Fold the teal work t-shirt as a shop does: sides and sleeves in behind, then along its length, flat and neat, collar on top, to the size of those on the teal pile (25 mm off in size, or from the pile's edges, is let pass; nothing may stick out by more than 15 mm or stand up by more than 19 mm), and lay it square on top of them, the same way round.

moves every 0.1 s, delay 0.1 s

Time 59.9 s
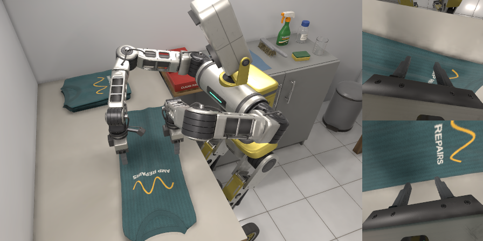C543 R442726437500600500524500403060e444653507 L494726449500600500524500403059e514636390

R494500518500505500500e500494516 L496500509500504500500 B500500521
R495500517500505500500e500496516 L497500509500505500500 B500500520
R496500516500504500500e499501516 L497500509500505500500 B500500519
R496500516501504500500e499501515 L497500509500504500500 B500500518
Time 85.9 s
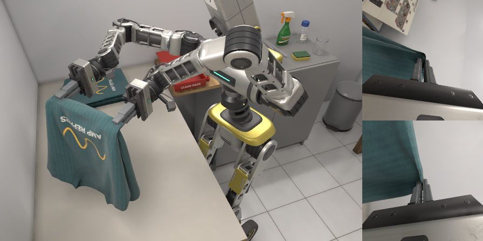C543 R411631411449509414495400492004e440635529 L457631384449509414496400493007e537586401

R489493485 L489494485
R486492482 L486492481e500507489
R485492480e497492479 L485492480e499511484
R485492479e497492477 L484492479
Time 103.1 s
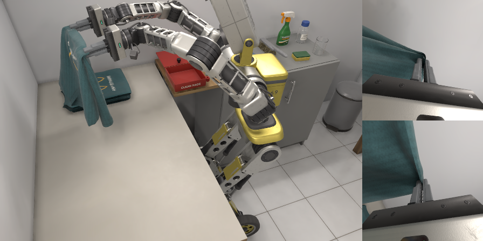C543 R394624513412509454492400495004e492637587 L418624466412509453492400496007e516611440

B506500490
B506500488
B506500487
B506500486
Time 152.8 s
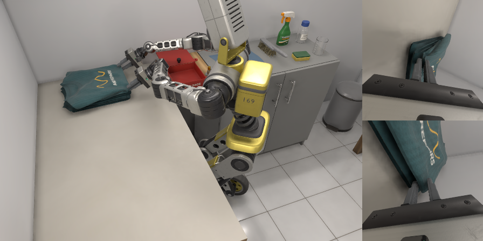C543 R410730610415550482451413490024e527690610 L429731561416550477452413487007e480688503

R517501504
R516499503
R514495502499501499500
R512491499497502499500
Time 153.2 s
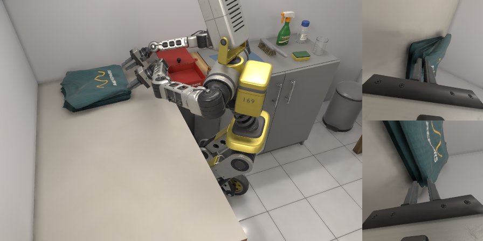C543 R417729612415550482451413490024e534688615 L429731561416550477452413487007e480688503

R510488497495502499500
R508485495494503499500 L500501500
R507482494493504498500
R505480492492505498500
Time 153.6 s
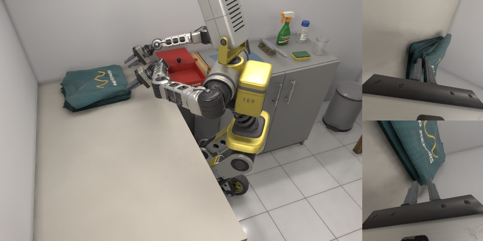C543 R421723610415550482449414501024e539682619 L429731561416550477452413487007e480688503

R504479491491505498500
R503477490489506498500e502482504
R501476489488507497500e501480503
R499475487488507497500
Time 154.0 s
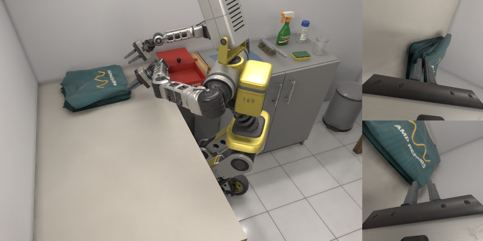C543 R423713605415550482447417519024e540674621 L429731561416550477452413487007e480688503

R498476487487507497500
R497475488486508497500
R497475487485508496500
R496475487485508497500
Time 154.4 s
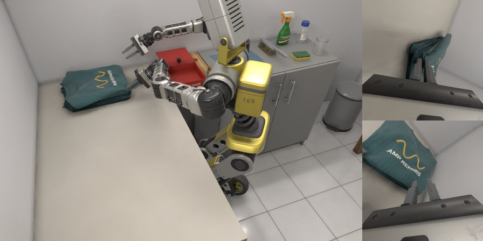C543 R421702600416550481447426541024e539669621 L429732561416550477452413487007e480688503

R495475486485509497500
R494476487485509496500
R493477488484509496500
R493478488484509496500
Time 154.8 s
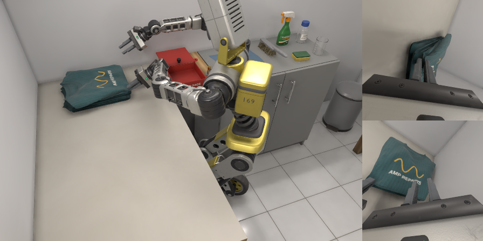C543 R419691594416550481451441564024e536664619 L429732561416550477452413487007e480688503

R493479489485509497500
R493480490485509497500
R493481490485508497500e490490494
R493483490486508497500e492488494
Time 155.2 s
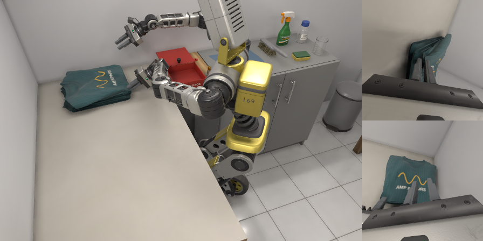C543 R416682589416550480458461582024e532660617 L429731561416550477452413487007e480688503

R493484491487508497500e492491494
R493486493488507497500
R493488494489506497500
R495491495491505498500
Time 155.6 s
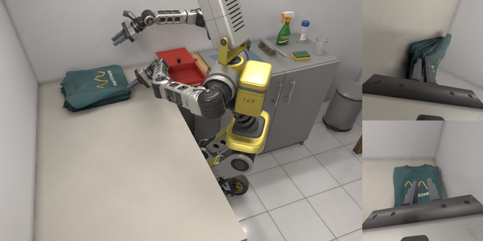C543 R413676586416550480466479592024e528657614 L429731561416550477452413487007e480688503

R497493496494503499500
R498496498497502499500
hold
hold
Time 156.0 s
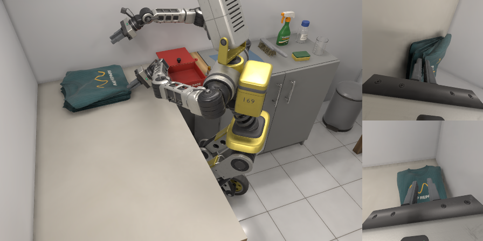C543 R412674584416550480469485594024e527656613 L429732561416550477452413487007e480688503

hold
hold
hold
R500501501
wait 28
R501502501502499501500
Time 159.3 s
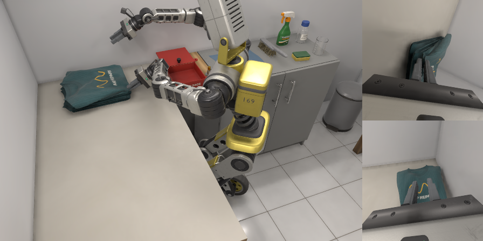C543 R412674585416550480469485594024e527656613 L429732561416550477452413487007e480688503

R503504503504497501504 L501500500
R505508505508495502500 L503500499
R506510507511494503504 L504500499500501500500
R509514510513493503500 L505500499
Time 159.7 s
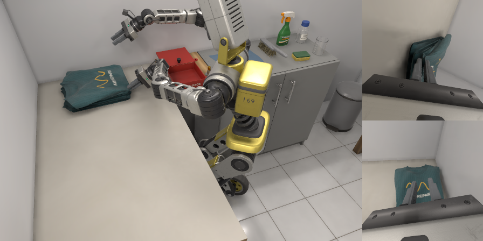C543 R414677587415550481464473589032e530658615 L430731560416550478452413487007e479688502

R511518512514492503506 L507500499500502500500
R512521515515491503500 L508500499
R513523516515491503505 L508500498500502499500
R513525516515492504500 L509500499
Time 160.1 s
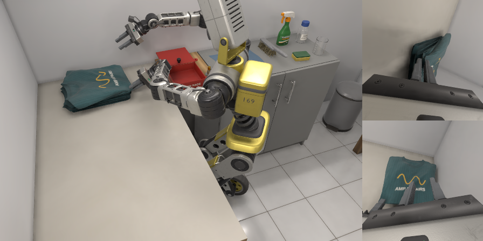C543 R419686593416550481455453576043e536662619 L433731560416550480451414488007e477688500

R512526516515492504504 L509499498500501500500
R512525516515491503500 L508500499500502500500
R511525516515491503503 L507500499e497497498
R510525515515491503500 L506500499500501500500
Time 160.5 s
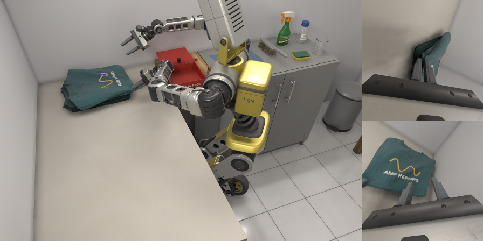C543 R424697600415550481449435556050e542667622 L436731559415550482451414489007e476688499

R509525515515491503500 L505499499
R507523514515492504500
R507523513515492504504 L502500500
R506524512515491503500
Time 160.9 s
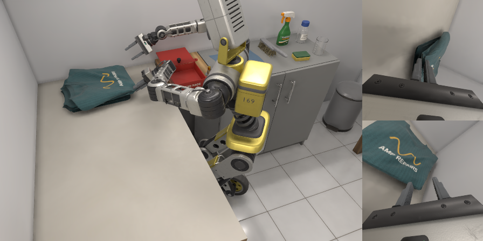C543 R428708606415550482447422532054e546672623 L438731559415550483451413490007e475688498

R505523511515491503500
R504522510515491503500
R503522509515491503503
R502522507514492503500
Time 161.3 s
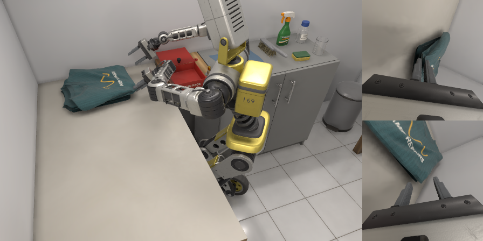C543 R430718611415550482448415506057e547678623 L438731559415550483451413490007e475688498

R502521506512493503500
R500517504509495502500
R499515503506497501500
R499512501502498501500
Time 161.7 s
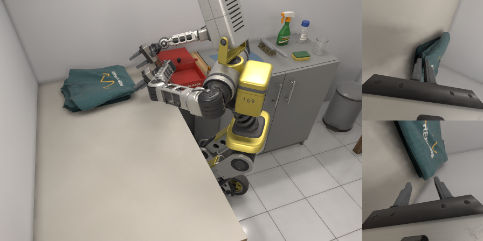C543 R430726613415550482451414490057e547683622 L438731559415550483451413490007e476688498

R500510501
R500506500500500500500
R500503500
hold
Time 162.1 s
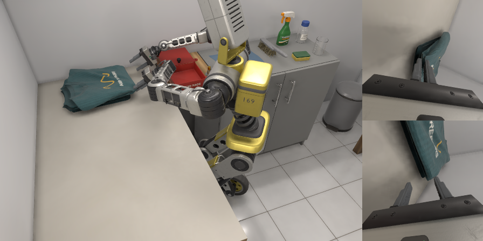C543 R430729613415550481451413489057e547685621 L438731559415550483451413490007e476688498

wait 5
L501500500
hold
hold
hold
R492503498500500500496
R484506496500500500493
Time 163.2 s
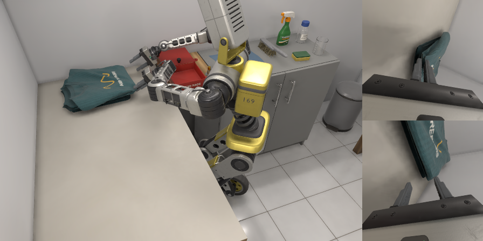C543 R429729613415550482451413489053e545685621 L438731559415550483451413490007e476688498

R476508491
R472506489
R472503488
R475499490
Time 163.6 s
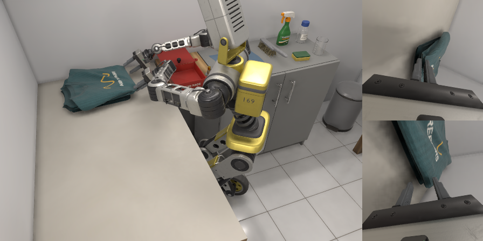C543 R417732608415550481451413489050e534689615 L438731559415550483451413490007e476688498

R481495493
R487492496
R492491497
R495493497500500500485
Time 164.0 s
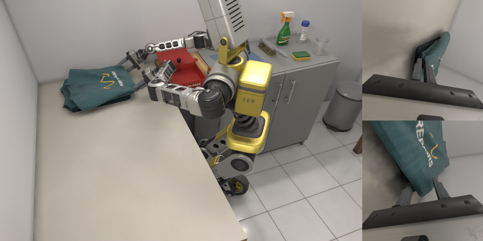C543 R411729606415550482451413489050e528688611 L438731559415550483451413490007e476688498

R499500499
R501504500500500500478
R503506501
R504507501500500500490
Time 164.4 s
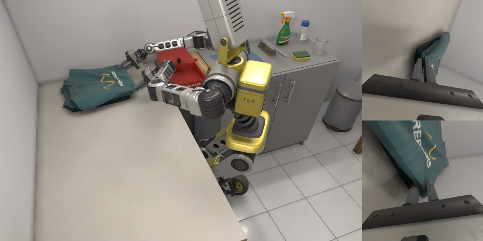C543 R411730606416550481451414489019e528688611 L438731559415550483451413490007e476688498

R505507501500500500490
R504505501500500500495
R502503501500500500495
R502504501
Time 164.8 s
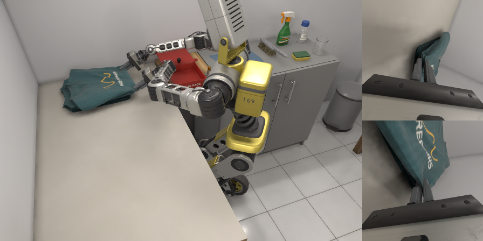C543 R412732606415549481452413490006e529689612 L438731559415550483451413490007e476688498

hold
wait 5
L500500500499501500500
hold
L500500500500500500500
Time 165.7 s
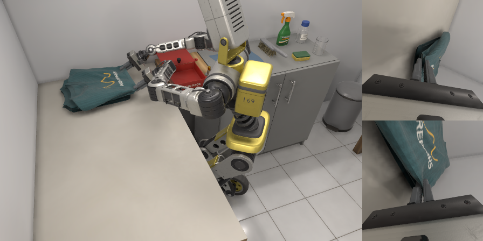C543 R412732606415549481452413490006e529689612 L438731559415550483451413491007e475688498

hold
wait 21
R501501501 L500498500
R501498500e499493502 L499495500
R499493500e498490502 L497490499
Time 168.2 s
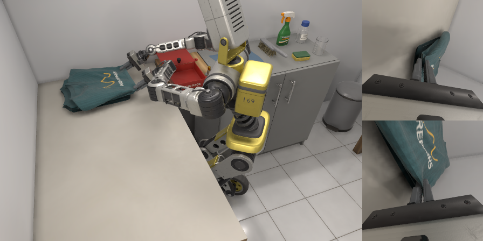C543 R412731606415549481452413490006e529688612 L438730559415550483451413490007e475688498

R497486499 L496485498
R495479498 L495480498
R494473498 L493474497
R492468496 L491469495
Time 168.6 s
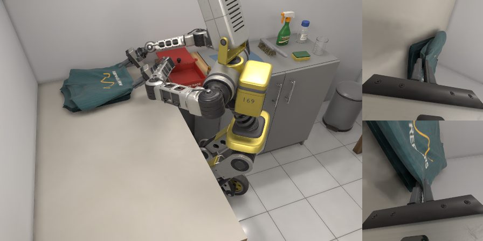C543 R411724605416550481451414489006e528683613 L436723558415550483451413490007e472683496

R491464495500501500500 L490464494500501500500
R490458494 L488459493
R490454493500501501500 L486454492500501500500e488472488
R490451492500502501500 L485452491500502500500
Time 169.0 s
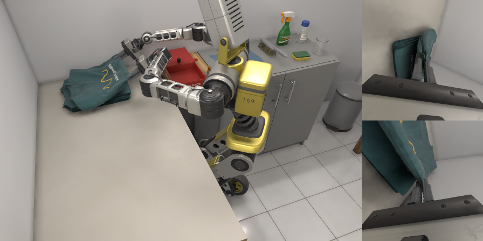C543 R407707603415550482451414490006e525673612 L431706555415550484451414491007e467673492

R491451492500503500500 L485451489500503501500
R493452491500503500500 L484452487500503501500
R494453491500504500500 L484454487500503500500
R496456491500505500500e496471493 L484456486500504500500
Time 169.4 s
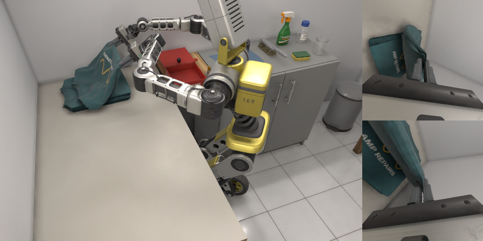C543 R403686599415550486451413492006e522661610 L424685550414550488450413493007e462662484

R497457491500505501500e496470492 L485457485500505500500
R500459490500505501500e498474493 L485459485500506500500
R502462490500507500500 L485462485500507500500
R505464488500508500500 L486464485500507501500
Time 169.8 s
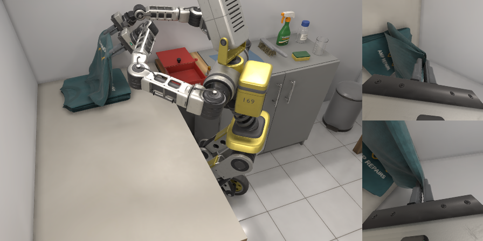C543 R402667595414550493450413496006e521649606 L417666544414550495450414497007e459653475

R508467488500508500500 L487467484500508501500
R511470488499509500500 L487470484500509500500
R514473488499510500500 L488474484500510500500
R518477487500511500500 L490478485500510501500e497492473
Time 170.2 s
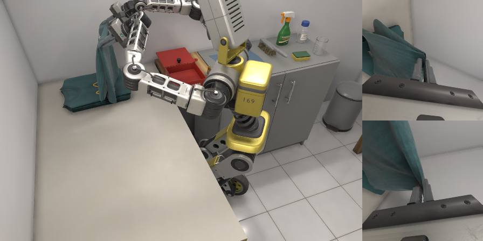C543 R406653590414550505450413503006e523639604 L411652537414550506450414504007e457649464

R520482487500511500500 L491481487500510501500
R521486487500511500500 L493486489500511500500
R521490488499511500500 L494491491500510500500
R519493489499510500500 L496494493500509500500
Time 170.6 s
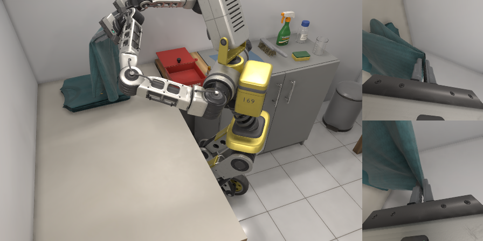C543 R415646584416550519451413511006e527631602 L408645531416550521452413512007e456647453

R518496491500509500500 L497496495500508500500
R515498492500507500500 L498498496500506500500
R512499493500506500500 L499499497500505500500
R509500496500504500500 L500499498500504500500
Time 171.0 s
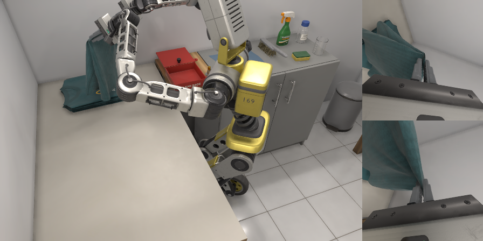C543 R422644580418550530453413517006e528628601 L406643529418550530453413517007e455649448

R505500497500502500500
R502500499499501500500 L500500500
hold
L500500500500500500500
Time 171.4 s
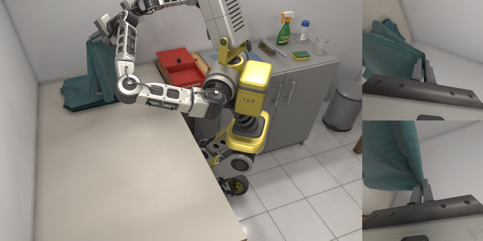C543 R424644579420550532453413518006e528627600 L406643529419550532454413518007e455649447

hold
hold
hold
hold
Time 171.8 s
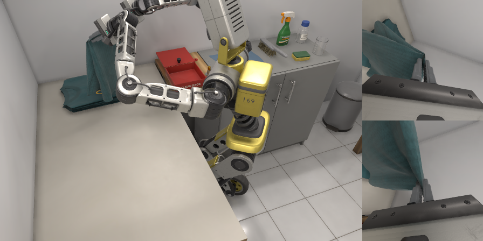C543 R424644579420550532453413519006e528627600 L406643529419550532454413518007e455649447

hold
hold
hold
hold
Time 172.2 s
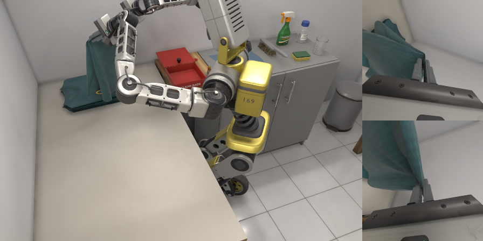C543 R424644579420550532453413519006e528627600 L406643529419550532454413518007e455649447

hold
hold
hold
hold
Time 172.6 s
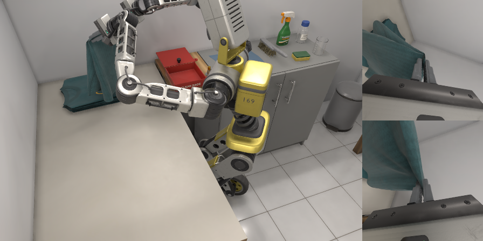C543 R424644579420550532453413519006e528627600 L406643529419550532454413518007e455649447

hold
hold
hold
hold
hold
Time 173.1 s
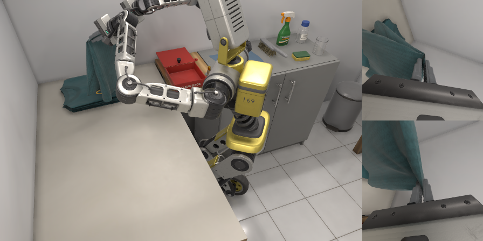C543 R424644579420550532453413519006e528627600 L406643529419550532454413518007e455649447

hold
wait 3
B498500505
B494500515
R501499499 B489500527
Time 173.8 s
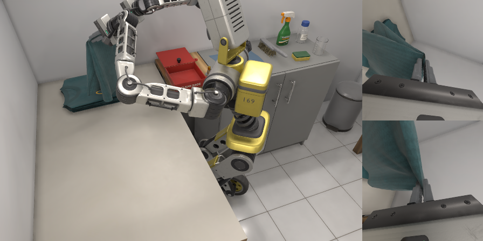C543 R424644577419550531453414518006e527627599 L406643527419550531453413518007e457649445

R501499498 L500499497 B484499538
R500499498 B480499548
B477499557
B474499565
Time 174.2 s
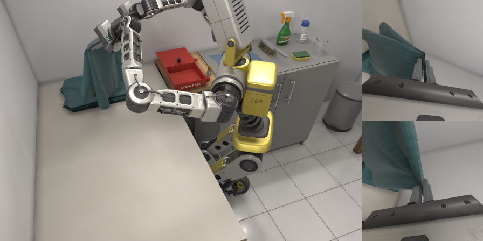C543 R422644557416550520451414512006e521627591 L411643504416550520451413512007e474649428

B471498571
R501499499 L501499499 B469498574
B469498575
B470498575
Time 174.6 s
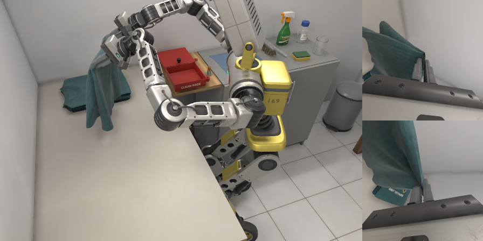C543 R424644521414550502450414501006e513627576 L425643468413550502450413501007e504649407

L500500500 B471498573
B472498569
B474498563
L500500501 B477498555
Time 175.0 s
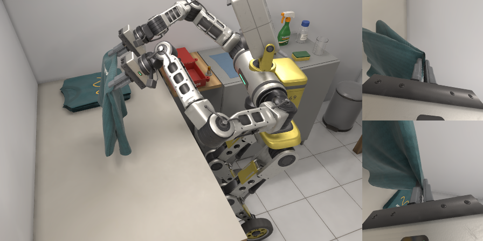C543 R435644487415550483451414490006e509627561 L447643435415550482451413490007e537649393

B482499546
R499500501 L499500501 B486500536
R499500501 B491500524
L499500501 B495500512
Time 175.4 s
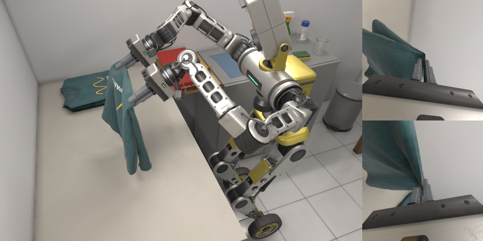C543 R444644468418550471453413484006e509627553 L464643419418550471453413483007e555649389

R499500503 L498500502 B501500507
B507500515
R499501499 B514500530
R500501497 L501501498 B520501545
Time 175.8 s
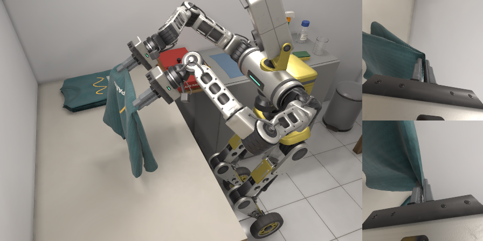C543 R444644462420550468453413482006e503627547 L465643413420550468454413482007e557649387

L501501498 B525502556
R500500498 L500500498 B529502565
B531502569
L500500499 B531502570
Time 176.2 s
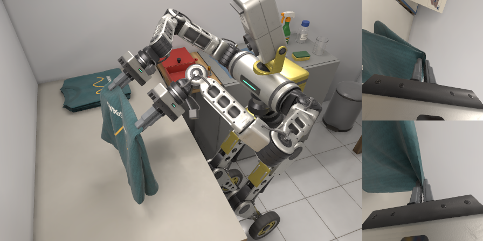C543 R442644429427550454457414474006e484627522 L472643385427550454458413474007e568649375

R501499500500499501500 L501500500 B529502567
R501499500 B526501561
L501499501500500500495 B522501551
R500500502500500500500 L500499501 B517501539
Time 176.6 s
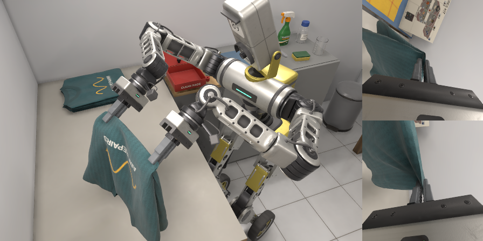C543 R447644393437550440464413466006e470627494 L485643356437550440464413466007e581649366

R500499502 L500499501 B511500525
B505500509
R499499503 L498499503 B504500493
B509500477
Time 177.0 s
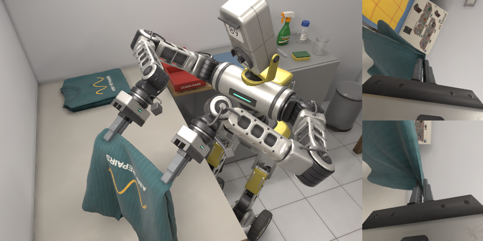C543 R450644383441550437466413463006e467627488 L490643348441550437466413464005e582649363

B516499463
R497501500 B522499450
R498500501500501500500 L498500500 B527499441
L499500501 B530498434
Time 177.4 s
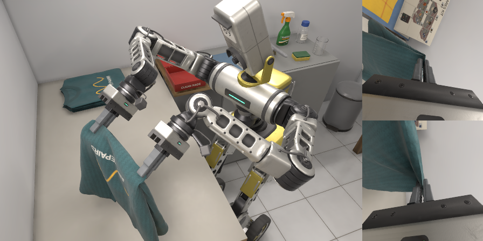C543 R433644395433550444462413468006e463627498 L468643355433550445461413468005e559649358

B531498430
R499500501 L499500501 B530498430
B529498435
B526499442
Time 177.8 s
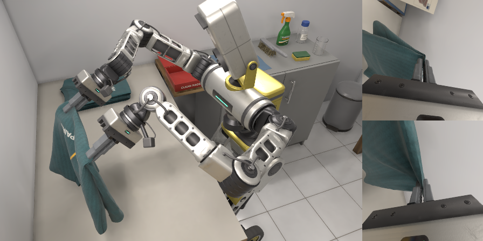C543 R408644418423550460456413477006e459627513 L434643372423550460455414477005e523649356

B521499453
L502499499 B515499465
R502499499 B508500480
hold
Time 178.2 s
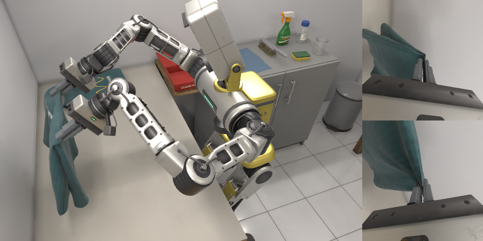C543 R395644436418550471453413483006e459627521 L414643386419550470453413483005e504649357

R502499498 L502500498
hold
L500500500
hold
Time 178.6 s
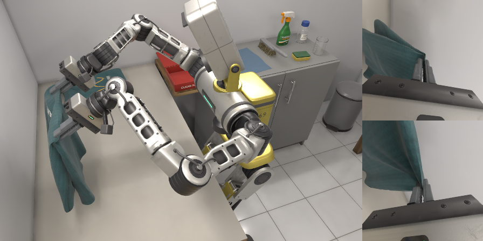C543 R395644435418550471453413483006e459627520 L415643386418550471453413483005e505649357

hold
hold
L500500500
hold
